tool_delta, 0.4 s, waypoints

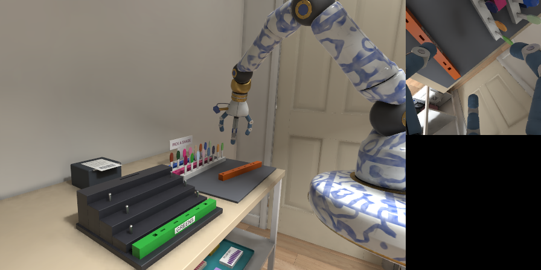R 133 170 983, -3 95 32, 17 -31 94, 105, tips 0 -60 147, 52 30 147, -52 30 147. Base. Camera 325, 0 18 98, 100 -3 0

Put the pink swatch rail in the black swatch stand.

R493542524496503547499t500500500i500500500m500500500
